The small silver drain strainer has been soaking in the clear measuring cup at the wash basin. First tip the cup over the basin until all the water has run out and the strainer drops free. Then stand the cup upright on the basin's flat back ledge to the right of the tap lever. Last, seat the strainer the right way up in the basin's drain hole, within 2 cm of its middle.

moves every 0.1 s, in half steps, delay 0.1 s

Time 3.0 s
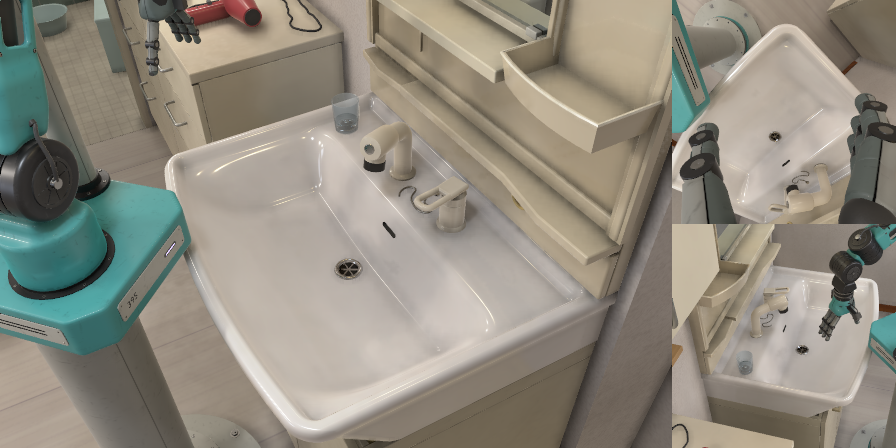C542 R418630516500600500534501594106t500436622i519562623m500562623r481562623

hold
R505506503502496499500
R515514509506490498500
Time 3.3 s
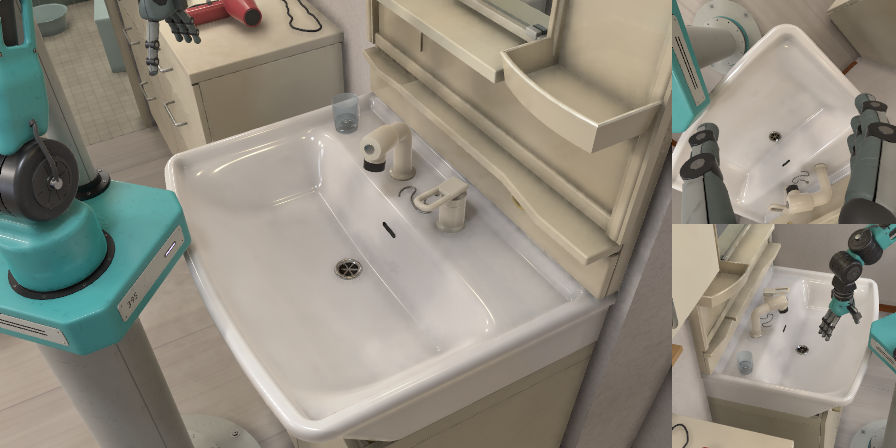C542 R418631516500600500533500594106t500436622i519562623m500562623r481562623

R529528520513478494500t500501500
R545544530522466492500t500507502i500497501m500497501r500497501
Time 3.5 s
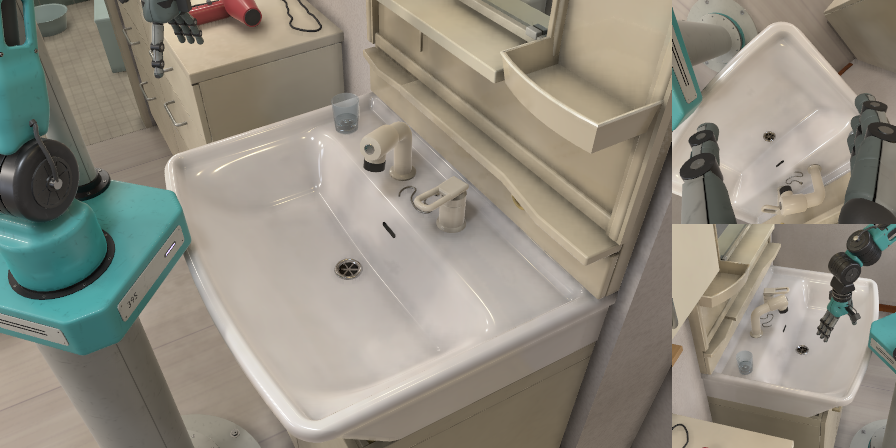C542 R420633517501600503529497596106t500436622i519562623m500562623r481562623

R559558537527456488500t500501500i500499500m500499500r500499500
R566562539529454484500t500503500i500496500m500496500r500496500
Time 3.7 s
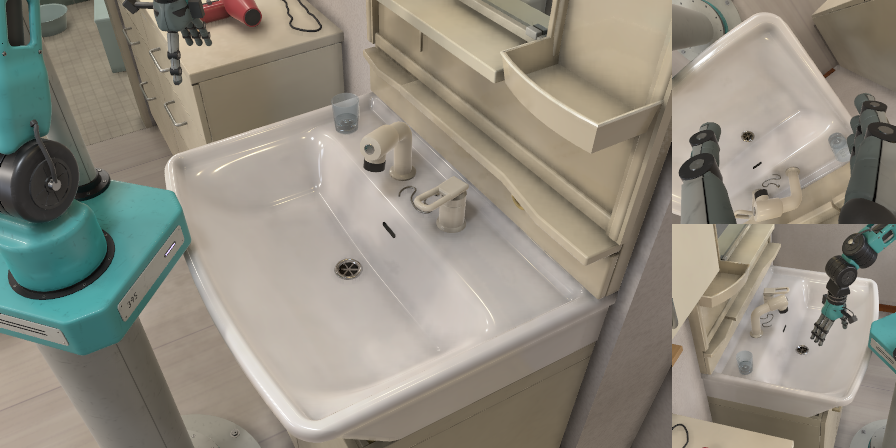C542 R426638521503599512515488598106t500439623i519561624m500561624r481561624

R570562538530454480500t500502499i500496500m500496500r500496500
R572562537529454476500t500503499
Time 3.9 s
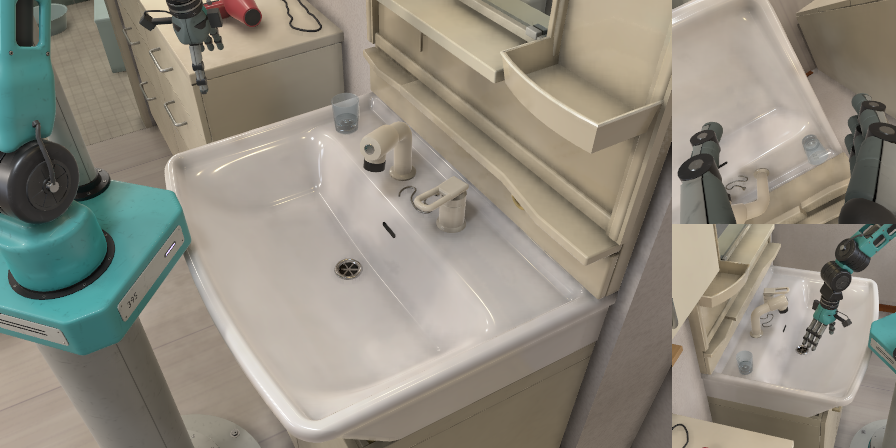C542 R433644525506597523497477597104t500440623i519559624m500559624r481559624

R570562535528456472500t500503499i500496499m500496499r500496499
R571564532529458469500t500503499
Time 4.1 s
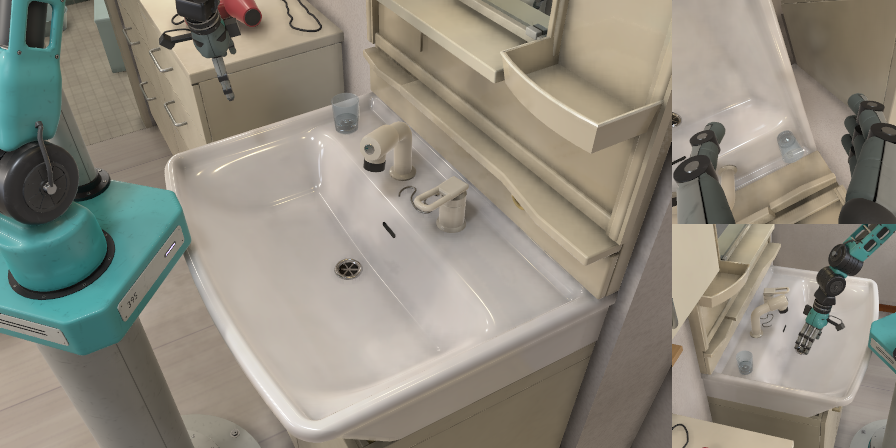C542 R440651530510594534478469592100t500442622i519557624m500557624r481557624

R573562528526462466500t500503500i500496500m500496500r500496500
R574560527525466461500t500503500i500496500m500496500r500496500
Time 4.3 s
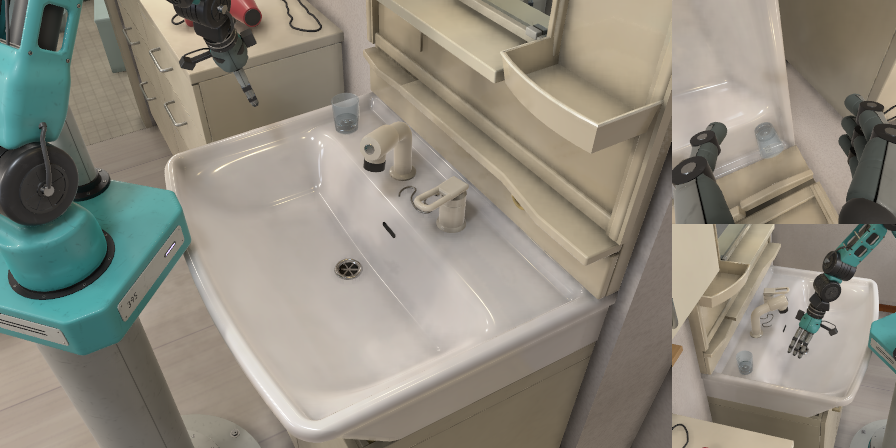C542 R448658533514588545461463584095t500444622i519554623m500554623r481554623

R574560524524468457500t500503500i500496500m500496500r500496500
R576560520522472454500t500503500i500496500m500496500r500496500
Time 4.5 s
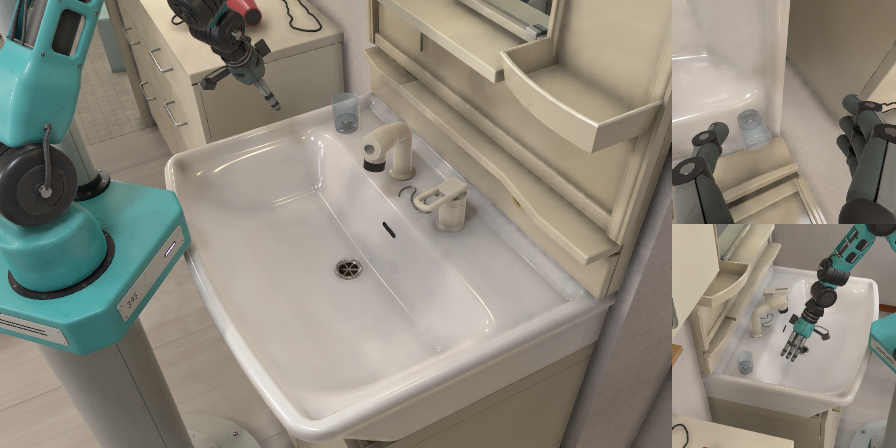C542 R456664536520581555446462575092t500445622i519552623m500552623r481552623

R577558515518478449500t500503500
R576556510515482446500t500503500i500499500m500499500r500499500
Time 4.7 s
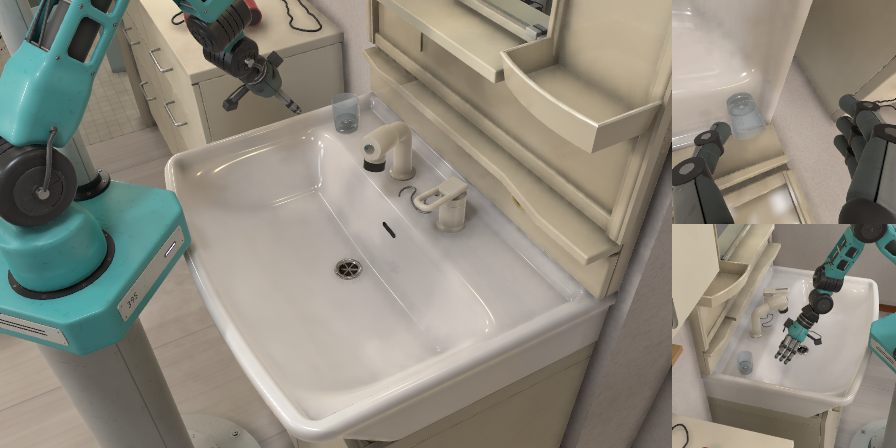C542 R464670539527573563433467567088t500447622i519550623m500550623r481550623

R573554507511486444500t500506501i500496500m500496500r500496500
R571552504508492444500t500500499i500499500m500499500r500499500
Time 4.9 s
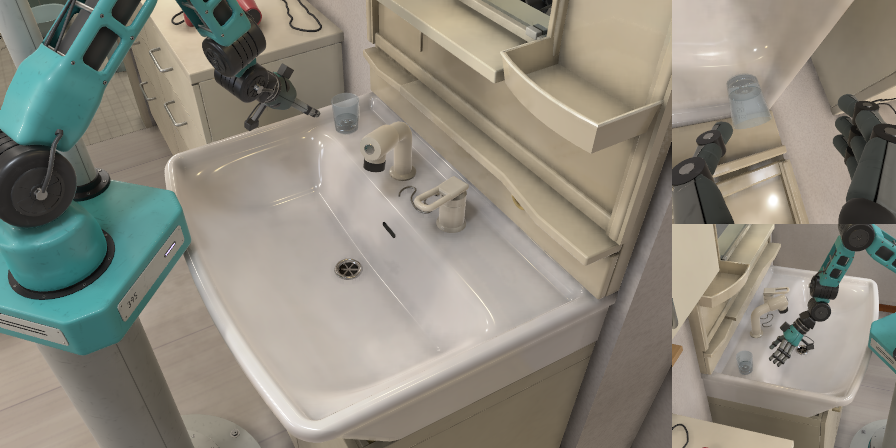C542 R472676540537563568424478561086t500449622i519549623m500549623r481549623

R557542503506496454500t500502500i500499500m500499500r500499500
R540528501503498469500t500499499i500501500m500501500r500501500
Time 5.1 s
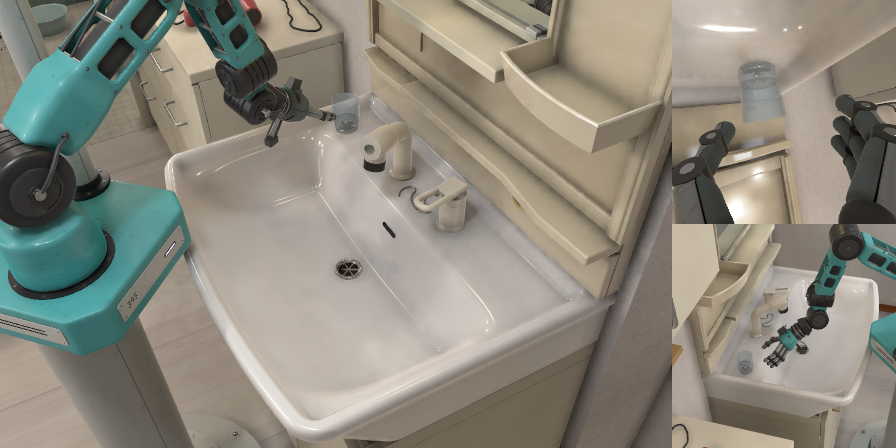C542 R479681540546553571419492559082t500450622i519548623m500548623r481548623

R521514501502498483500
hold
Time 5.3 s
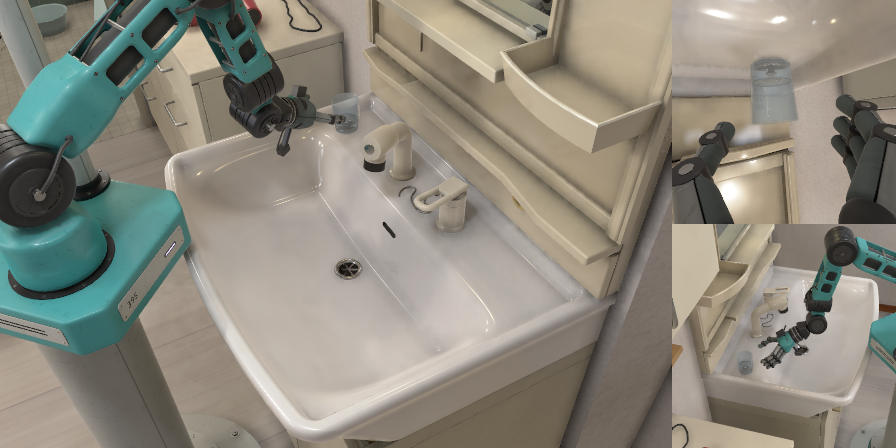C542 R483683540550548572418499558083t500450622i519548623m500548623r481548623

hold
hold
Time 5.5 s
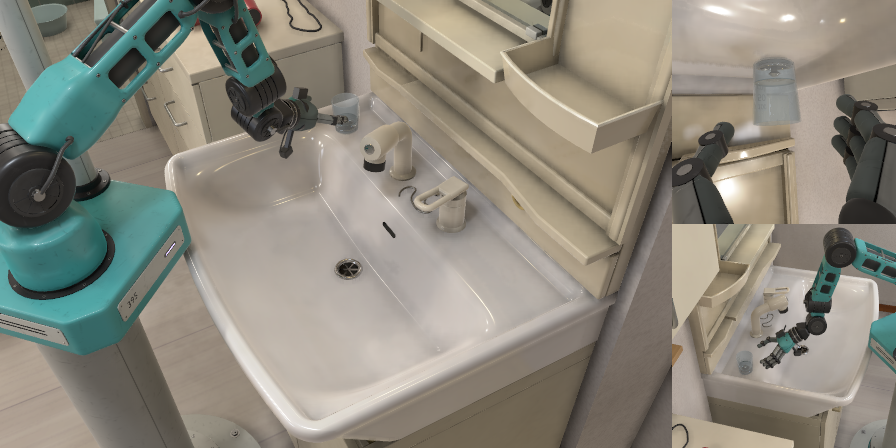C542 R483684540551547572418500558083t500450621i519548623m500548623r481548623

R501500502t500501500
R504502505502500499500
R509504508503500497500t500502500i500499500m500499500r500499500
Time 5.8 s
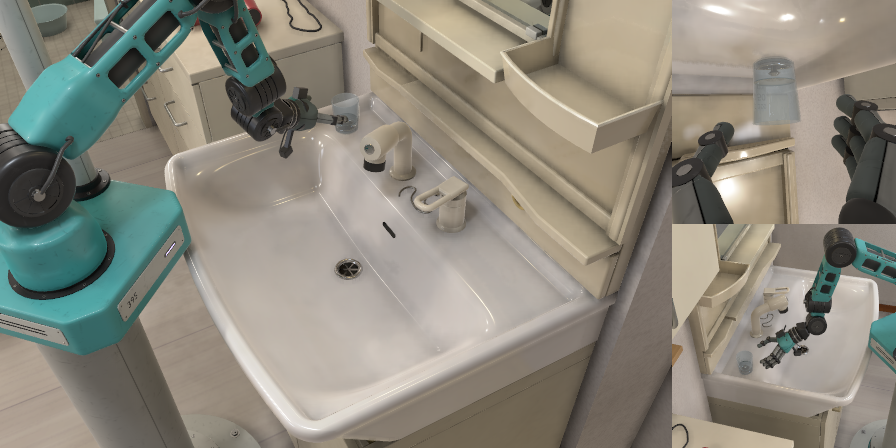C542 R484684540551547572418500558083t500450621i519548623m500548623r481548623

R517510517503500497500t500504501
R524514527505500496500t500501500
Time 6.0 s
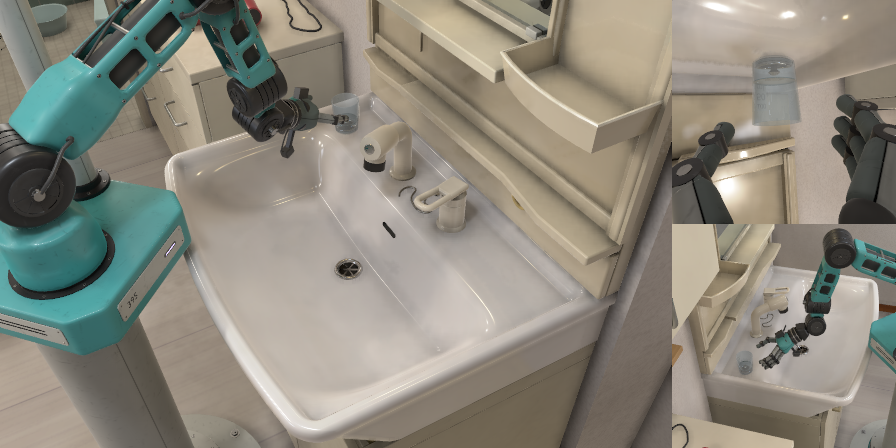C542 R484684541551546573418500558083t500450621i519548623m500548623r481548623

R529516533506500495500t500501500
R532518533507500496500t500505500i500497500m500497500r500497500
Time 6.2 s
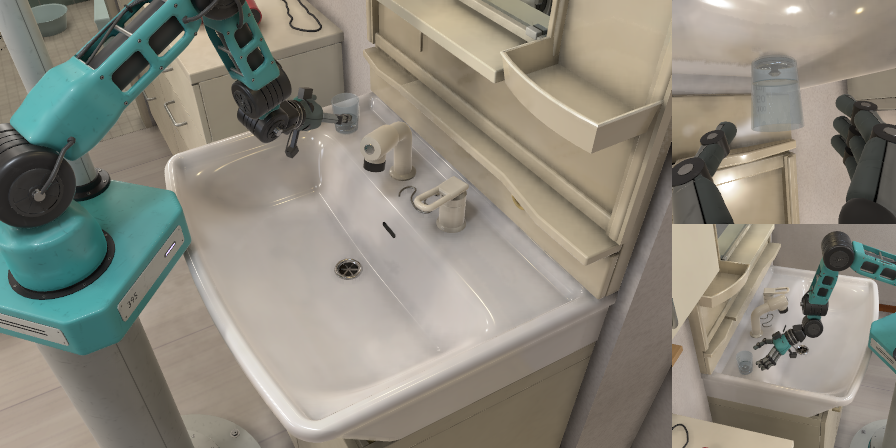C542 R487685544552544573418500558081t500452622i519548623m500548623r481548623

R531516531507500496500t500502500
R528514528506502495500i500499500m500499500r500499500
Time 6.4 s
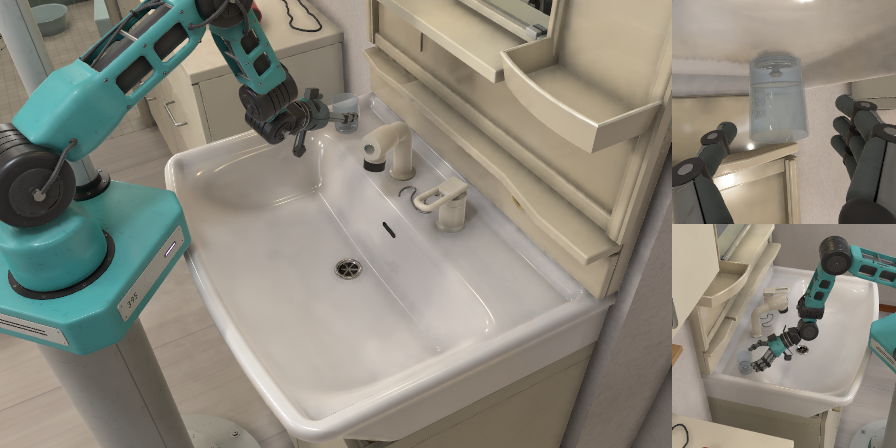C542 R490687548552542574418500558079t500453622i519547623m500547623r481547623

R521512522505502496500t500505500i500497500m500497500r500497500
R511506514503500497500t500501500i500498500m500498500r500498500
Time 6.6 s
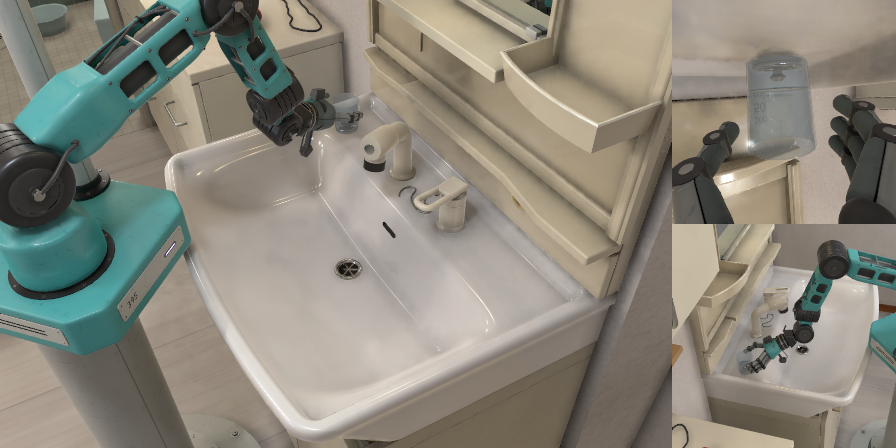C542 R494689551553539575419500558076t500454622i519545623m500545623r481545623

R505504506t500502500i500498500m500498500r500498500
Rt500507500i500495500m500495500r500495500
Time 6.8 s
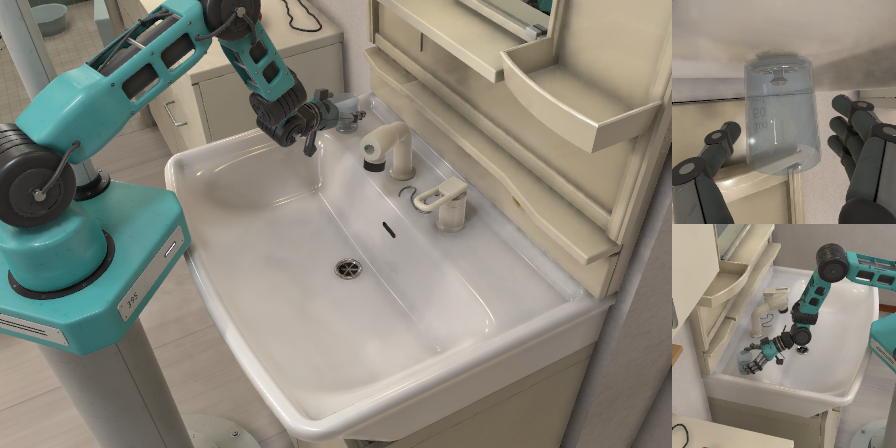C542 R495690552554538575419500558073t500456622i519544623m500544623r481544623

R500500500t500499500i500499500m500499500r500499500
Rt500504500i500497500m500497500r500497500
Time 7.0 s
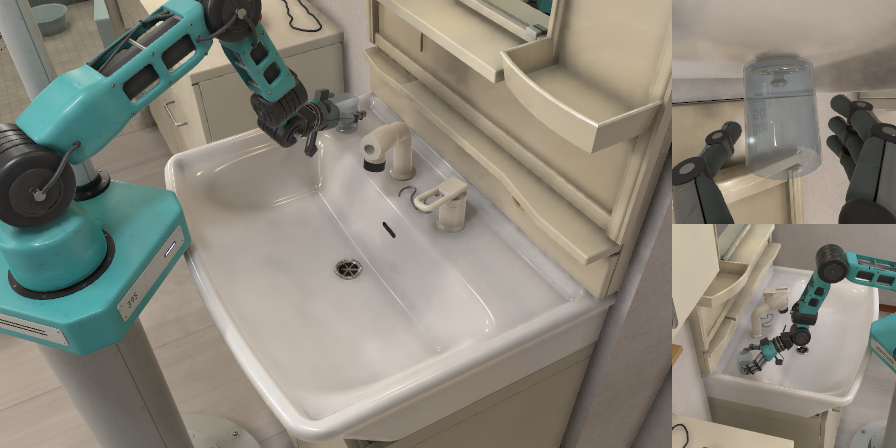C542 R495690553554537576419500558071t500457622i519543623m500543623r481543623

Rt500498500
Rt500502500i500495500m500495500r500495500
Rt500503500i500495500m500495500r500495500
Rt500504500i500495500m500495500r500495500
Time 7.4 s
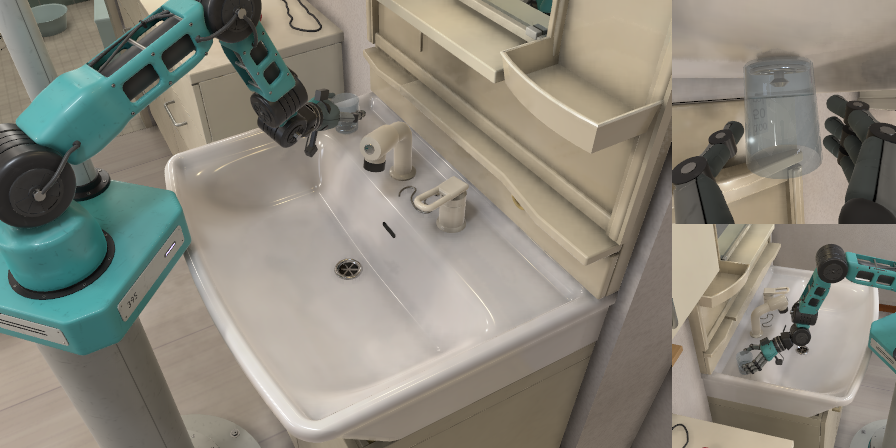C542 R495690553554537576419500558067t500458622i519540623m500540623r481540623

Ri500495500m500495500r500495500
Rt500503500i500495500m500495500r500495500
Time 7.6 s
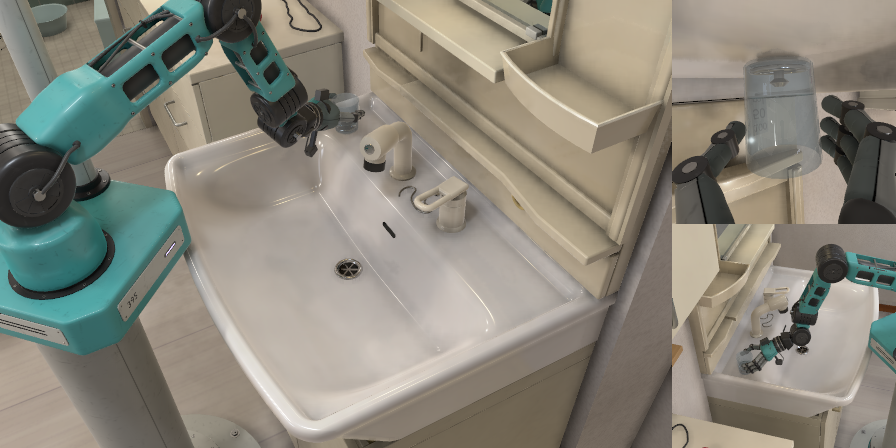C542 R495690553554537576419500558061t500461622i519536623m500536623r481536623

Rt500503500i500495500m500495500r500495500
Rt500503500i500495500m500495500r500495500
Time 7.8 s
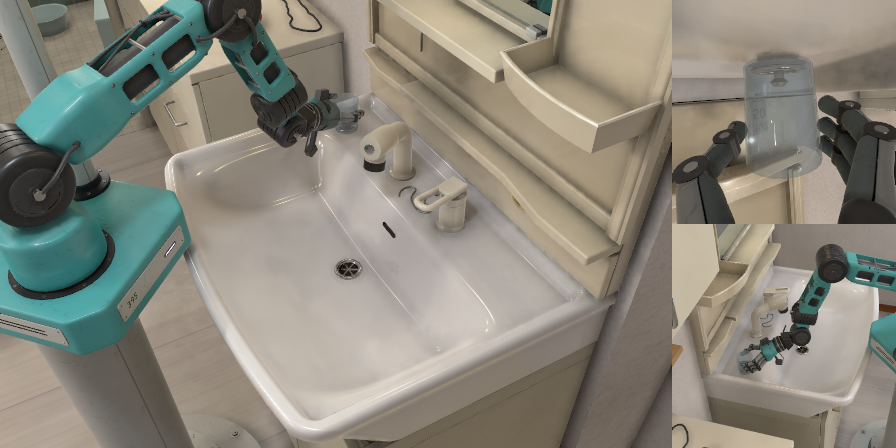C542 R495690553554537576419500558057t500462622i519533623m500534623r481533623

Rt500504500i500495500m500495500r500495500
Rt500499500i500495500m500500499r500495500
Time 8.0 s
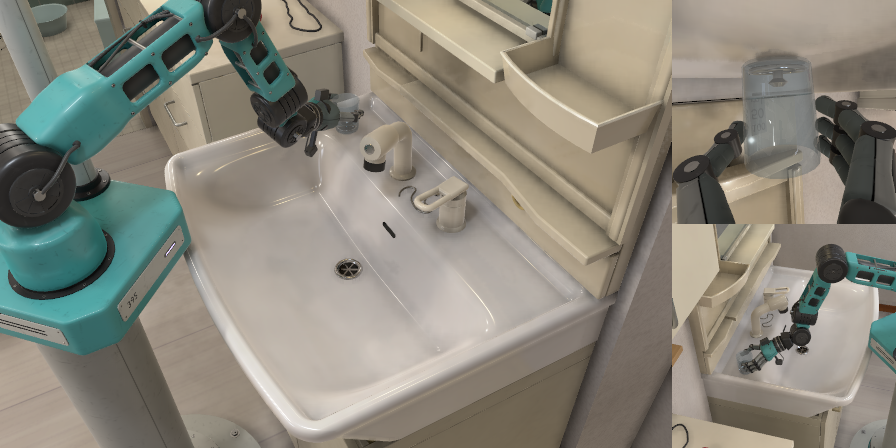C542 R495690553554537576419500558054t500462622i519531623m500532623r481531623

Ri500495500m500501500r500501500
Rt500503500i500499500m500499500r500499500
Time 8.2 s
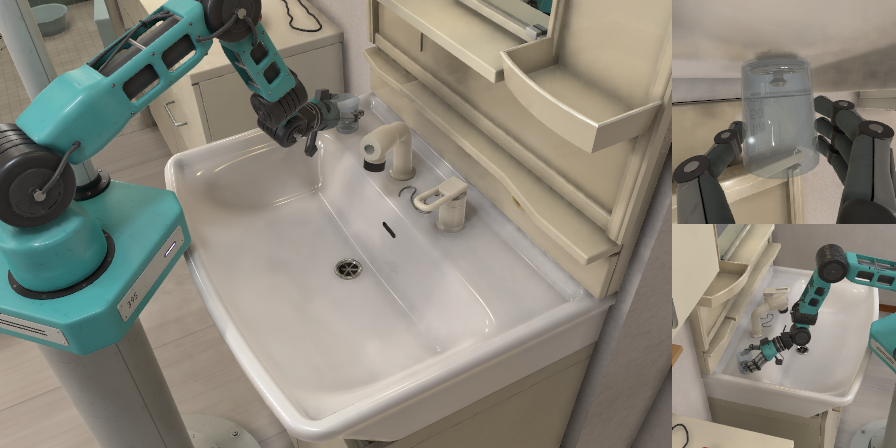C542 R495690553554537576419500558055t500462622i519529623m500531623r481530623

Rt500510499i500498499m500495500r500497499
Rt500516498i500495499m500492499r500493499
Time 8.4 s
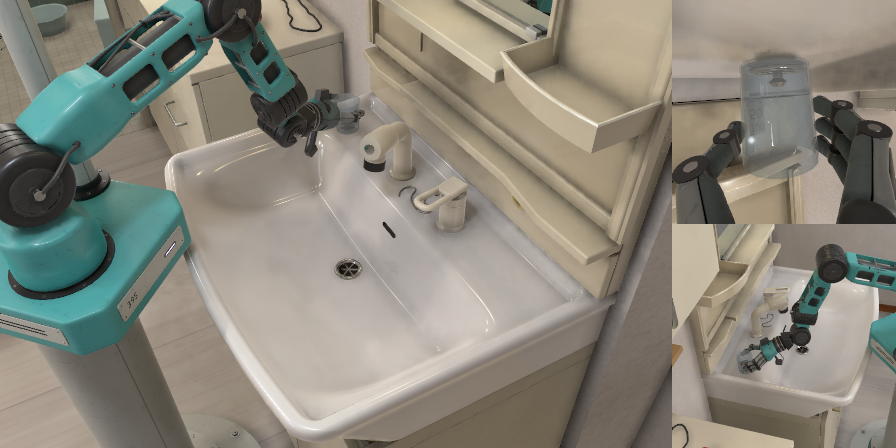C542 R495690553554537576419500558055t500462622i519529623m500531623r481530623

Rt500516498i500493499r500492499
Rt500515498i500492499m500491499r500491499
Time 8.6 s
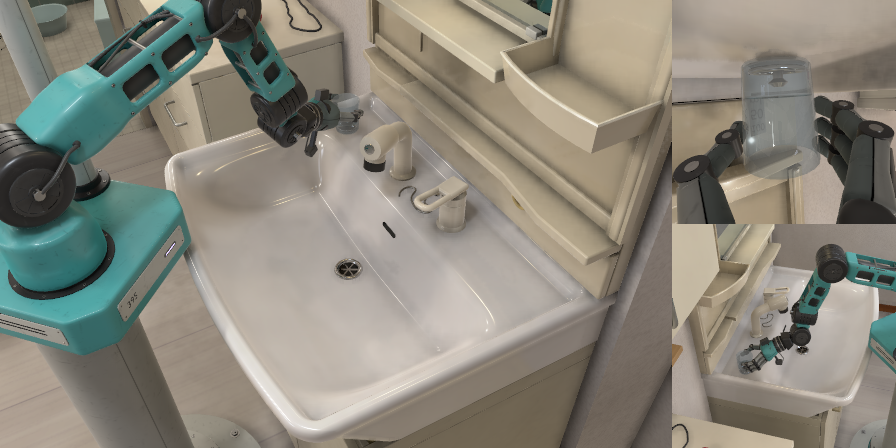C542 R495690553554537576419500558052t500464622i519529623m500531623r481530623

hold
hold
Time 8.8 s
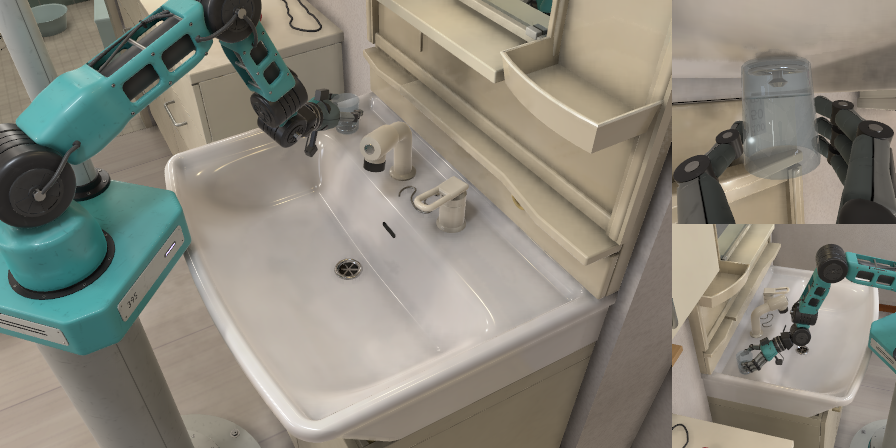C542 R495690553554537576419500558052t500464622i519528623m500531623r481529623

R497492497t500515498
R491484489
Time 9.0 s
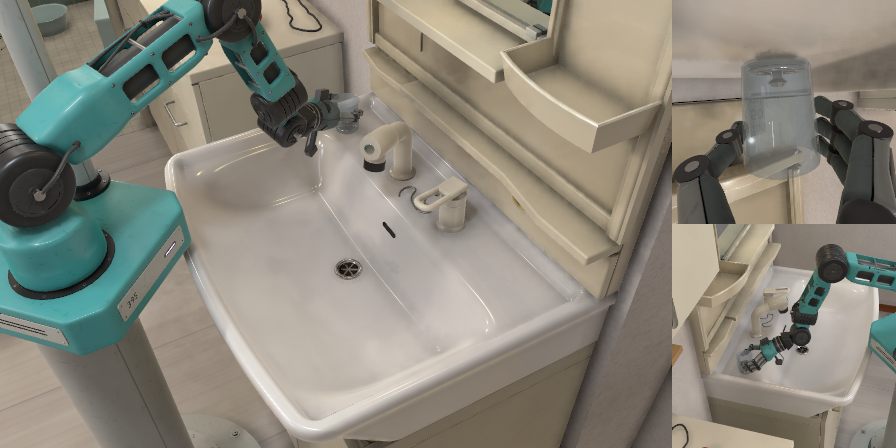C542 R495690553554537576419500558051t500464622i519528623m500530623r481529623

R480474472500498500500
R469474453497494503500
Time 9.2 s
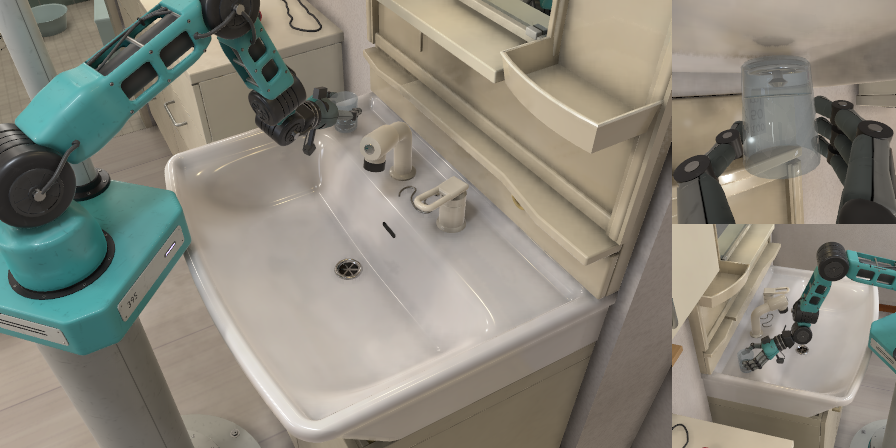C542 R494687551554537576418500558051t500464622i519528623m500530623r481529623

R457480435495490504500
R448492421494486505500
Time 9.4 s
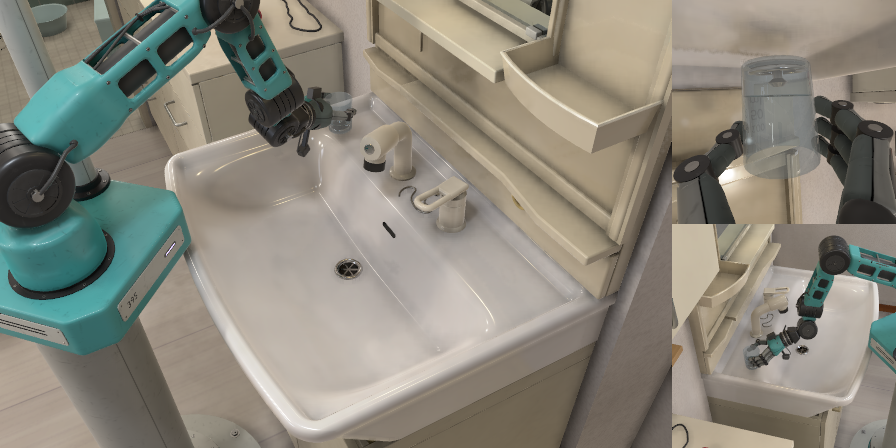C542 R490685545551539576417500556051t500464622i519528623m500530623r481529623

R450504414495486509500
R457512413499490514500
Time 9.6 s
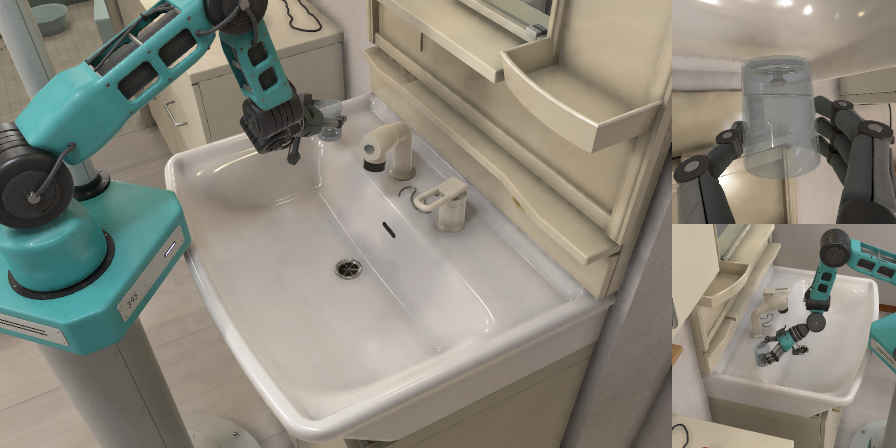C542 R484684536547542578414499552051t500464622i519528623m500530623r481529623

R468526410502494522500
R477536405506498529500
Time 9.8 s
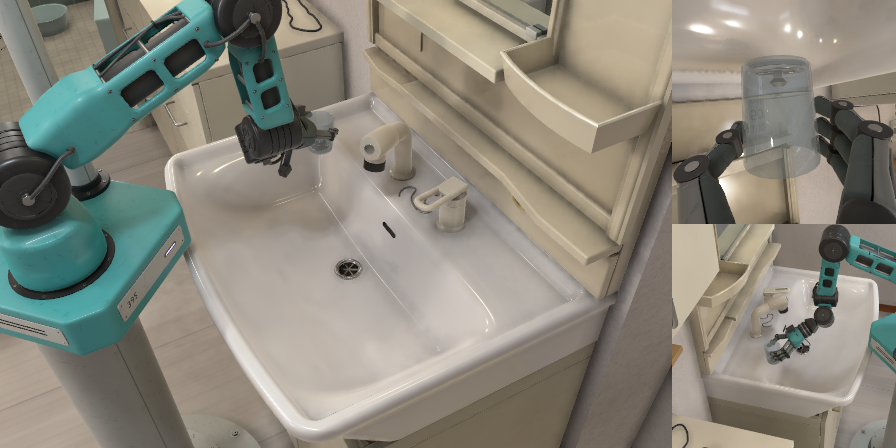C542 R480686527542545579413494549051t500464622i519528623m500530623r481529623

R486546401508502535500
R491552404511506538500
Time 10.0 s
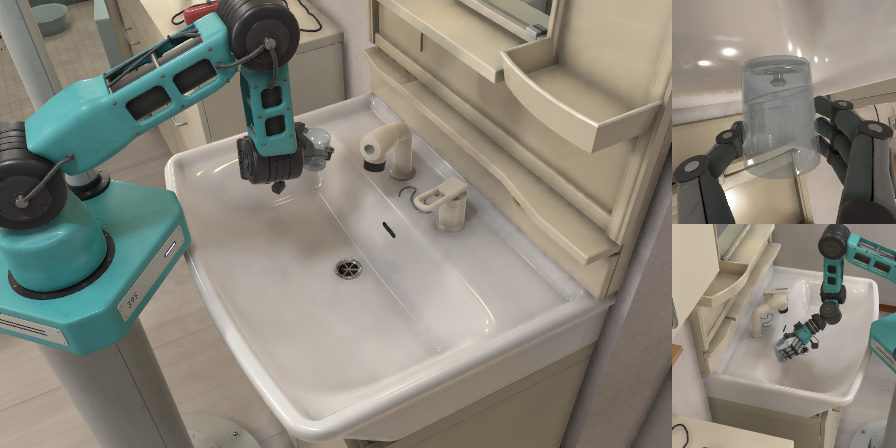C542 R478690517537548580415483549051t500464622i519528623m500530623r481529623

R495548419509508536500
R497538440508508532500
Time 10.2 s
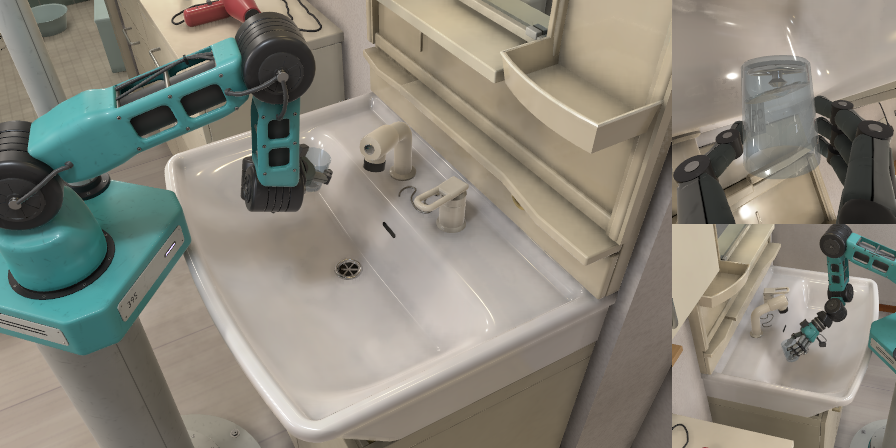C542 R477696507532550581419470551051t500464622i519528623m500530623r481529623

R497532453510510531500
R498532457511516535500
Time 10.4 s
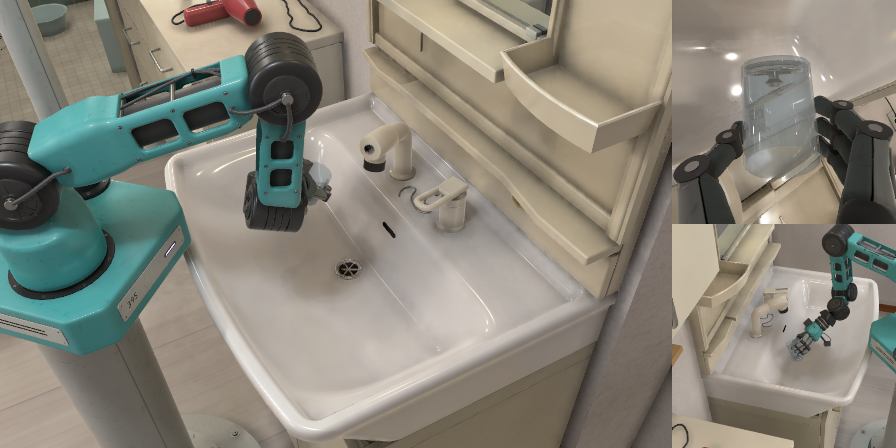C542 R477699502529551581425460552051t500464622i519528623m500530623r481529623

R498530463512520540500
R497528468513524544500
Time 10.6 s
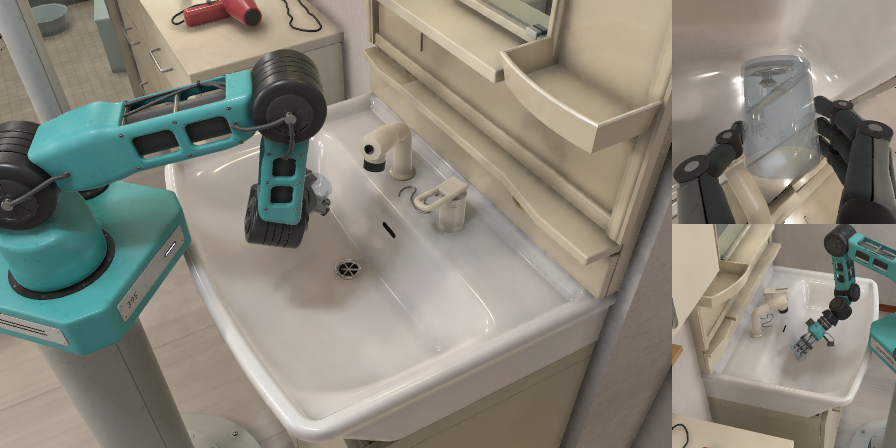C542 R477703497527551582435448555051t500464622i519528623m500530623r481529623

R497530471516528551500
R498528476517532556500
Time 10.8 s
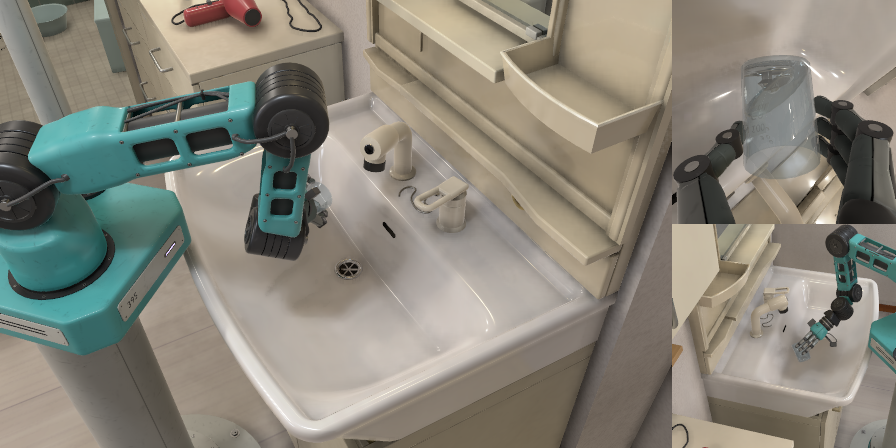C542 R476706494526551582450435557051t500464622i519528623m500530623r481529623

R498526481516532551500
R499520486515530547500
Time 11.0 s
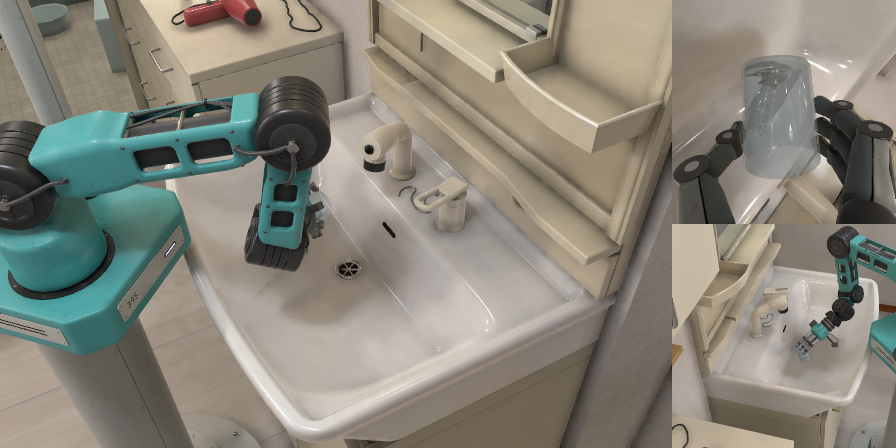C542 R476709492526552582471423557051t500464622i519528623m500530623r481529623

R495518488514528543500
R497516490513526541500
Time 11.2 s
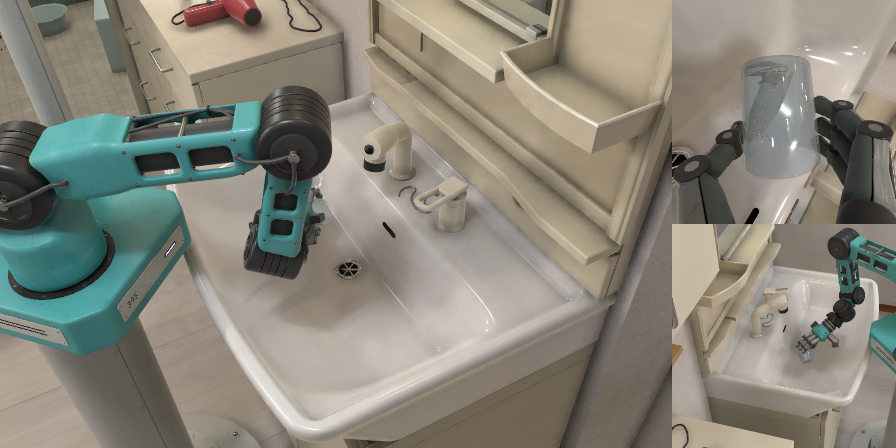C542 R476711490526551582491417555051t500464622i519528623m500530623r481529623

R498516491513526541500
R500514490512524540500
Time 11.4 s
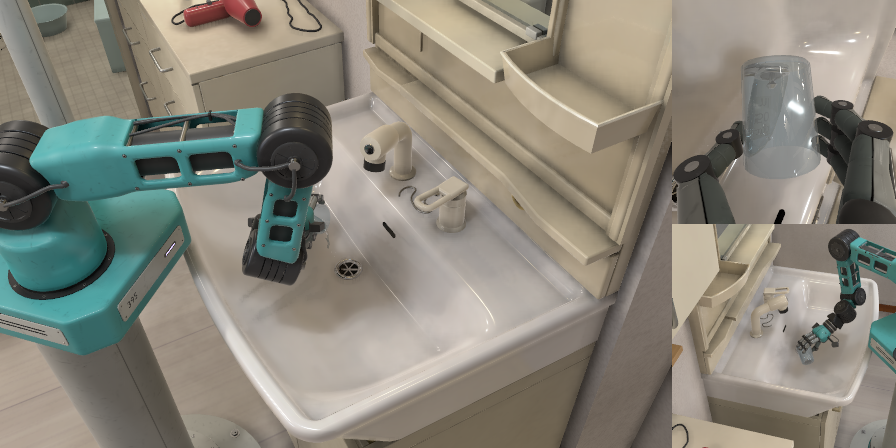C542 R475712489526552582508415551051t500464622i519528623m500530623r481529623

R501512492512522537500
R501510494512522534500
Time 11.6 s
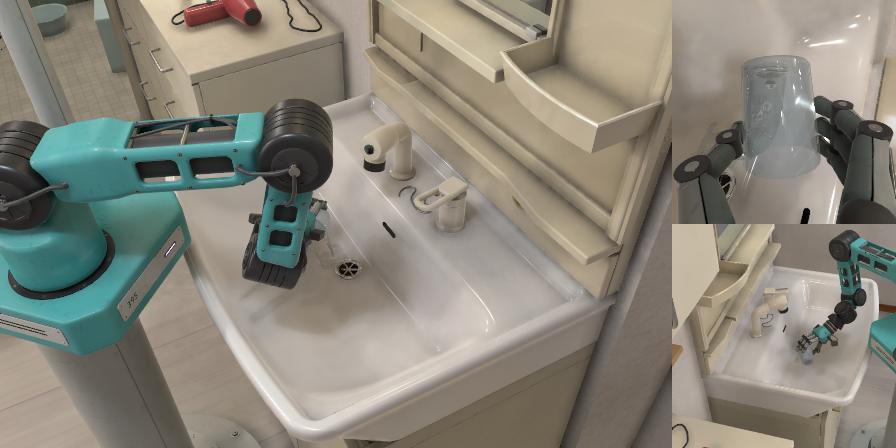C542 R475714488526552582525415546051t500464622i519528623m500530623r481529623

R499510496511522532500
R499508496508520532500
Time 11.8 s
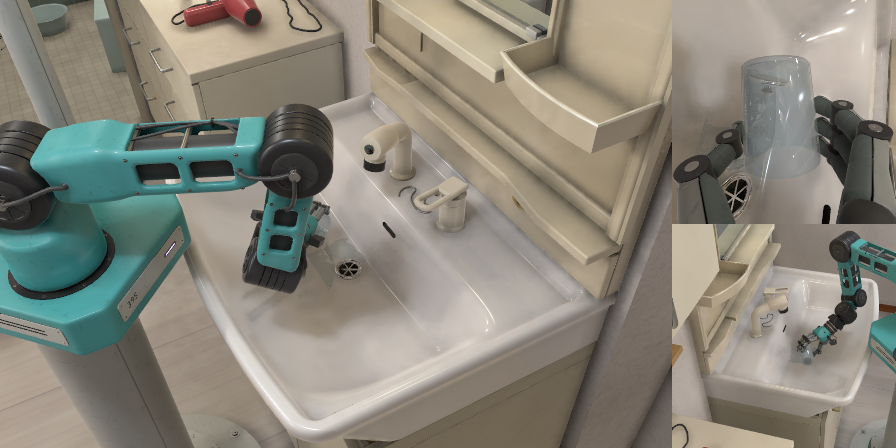C542 R475715488526551582539417540051t500464622i519528623m500530623r481529623

R500506497510520534500
R502504499512522534500
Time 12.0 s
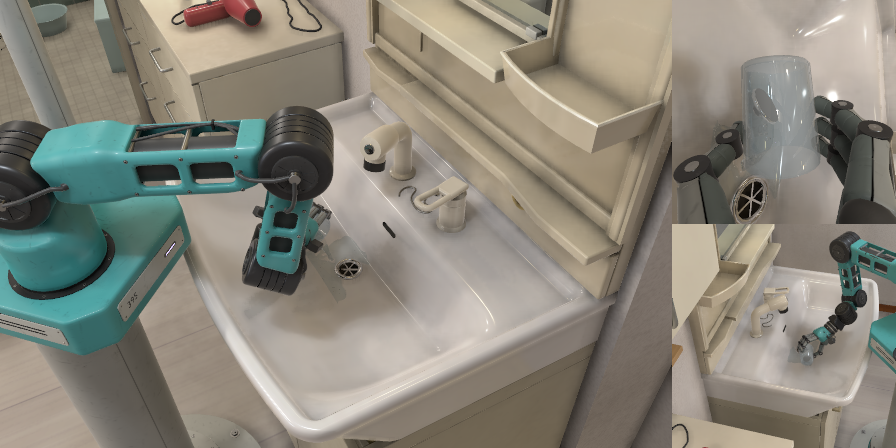C542 R475716487526552581551421534051t500464622i519528623m500530623r481529623

R500504497512522534500
R500504497511522535500
